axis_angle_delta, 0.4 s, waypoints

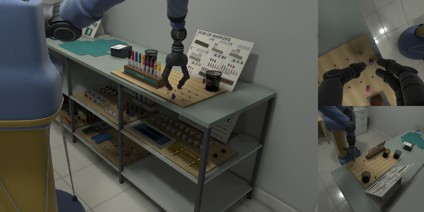R 170 -737 890, -1 1 -100, -11 99 1, 26, tips 0 -25 177, 15 24 178, -15 23 178. Base. Camera -1261 -479 1462, 90 -11 -43, -11 -99 4

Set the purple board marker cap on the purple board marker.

position: 0.1 0.1 -4.6; rotation: -0.86 0.12 -0.49 0.7; thumb: 0.0 0.0 0.0; index: 0.0 0.0 0.0; middle: 0.0 0.0 0.0
base: 0.0 0.0 0.0
